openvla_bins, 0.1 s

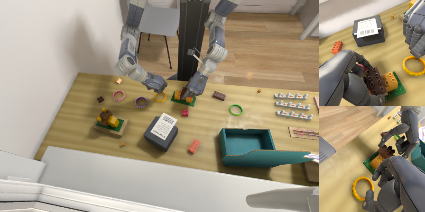R -12 -87 853, 8 48 88, 100 -3 -7, 12, tips 18 28 106, 17 66 108, 6 44 74, -10 40 66, -21 40 59. L 132 -68 831, -33 37 87, 33 -82 47, 39, tips 16 -9 124, 16 -81 125, 6 -45 64, -10 -43 57, -22 -42 51. Base. Camera 1521, -7 -49 -87

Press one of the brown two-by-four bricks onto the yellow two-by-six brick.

128 128 128 128 128 128 32 128 128 128 128 128 128 128 128 128 128 128 128 128 128 128 129 129 130 128 128 128 62 127 127 127 128 129 127 128 128 128 128 128 127 128 128 128 128 128 128
